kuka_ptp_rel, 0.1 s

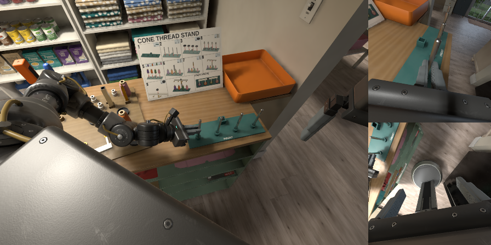R joints 132 24 -91 130 -75 39 -159, 362 -136 1269, 0 0 -100, 0 -100 0, 110. L joints 51 55 -112 123 34 -30 -130, 472 179 946, 72 -54 -42, -60 -80 0, 9. Torso joints 840. Base. Head 29 54. Camera 114 36 1526, 51 29 -81, 49 -87 0

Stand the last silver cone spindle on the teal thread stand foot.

L: PTP_REL {A1 -0.27, A2 -0.12, A3 0.02, A4 -0.38, A5 0.15, A6 0.28, A7 -0.06}
L: GRIP(0.0)
